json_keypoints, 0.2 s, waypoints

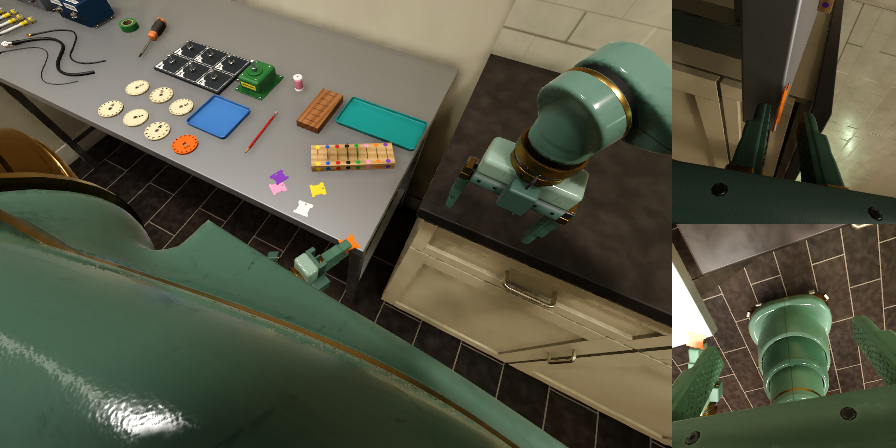R 405 -47 219, 0 0 -100, 0 -100 0, 110. L 318 157 8, 94 -31 -17, 17 -5 98, 24. Camera 91 35 606, 40 25 -88, 53 -85 0
{"right": {"points": [405.0, -47.3, 339.1, 404.9, 17.6, 219.1, 404.9, -112.4, 219.1]}, "left": {"points": [205.3, 193.7, 28.8, 321.2, 155.8, 29.6, 313.8, 157.8, -13.9]}}

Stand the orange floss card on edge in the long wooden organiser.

{"right": {"points": [405.2, -46.5, 339.1, 405.1, 18.4, 219.1, 405.1, -111.6, 219.2]}, "left": {"points": [210.6, 195.0, 41.7, 324.6, 158.0, 30.0, 321.1, 159.0, 10.2]}}
